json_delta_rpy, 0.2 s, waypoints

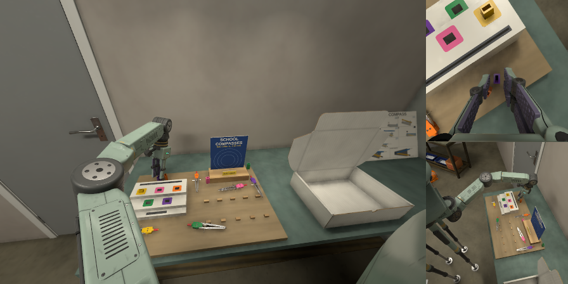R 822 -93 68, -17 28 -94, 85 52 0, 26. Base. Camera 233 -47 562, 73 -45 -51, -52 -85 0

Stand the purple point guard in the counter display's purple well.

{"arm": {"position": {"x": 0.0, "y": -0.1, "z": -3.1}, "rotation": {"roll": -0.1, "pitch": 0.0, "yaw": 0.1}}, "base": {"forward": -0.1, "left": 0.1, "turn_left": 0.0}}
